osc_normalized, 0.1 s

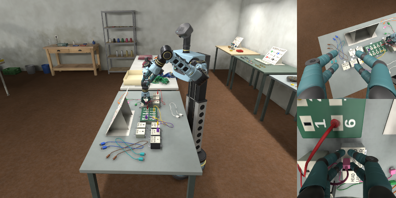R 384 -168 71, -6 -10 -99, 90 -43 -1, 4, tips 19 -10 132, 19 10 131, -19 14 132, -19 -15 132. L 573 362 504, 39 -40 -83, -71 -70 0, 40, tips 19 28 131, 19 -28 131, -19 -28 131, -19 28 131. Base. Camera 977 1372 888, -34 -84 -43, -92 38 -2

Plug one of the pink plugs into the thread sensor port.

[-0.002, 0.001, -0.014, 0.000, 0.000, 0.000, 0.93, 0.000, 0.000, 0.000, 0.000, 0.000, 0.000, 0.000, 0.000, 0.000, 0.000, 0.000, 0.000, 0.000, 0.000, 0.000, 0.000, 0.000, 0.000, 0.28, 0.000, 0.000, 0.000, 0.000, 0.000, 0.000, 0.000, 0.000, 0.000, 0.000, 0.000, 0.000, 0.000, 0.000, 0.000]
